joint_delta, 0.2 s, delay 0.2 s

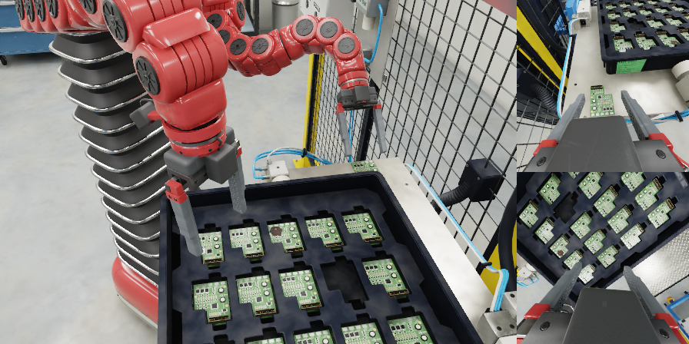R joints 69 35 -26 3 16 -36 -11, 635 -430 1199, 9 4 -100, -2 -100 -4, 80. L joints 21 5 -28 28 -9 -34 -66, 661 32 1052, 55 -55 -63, -71 -70 0, 69. Torso joints 835. Camera 909 -714 1618, -45 62 -64, 81 58 0

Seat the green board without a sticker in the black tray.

R501500500501499499501500 L542486504495544507455500 T499
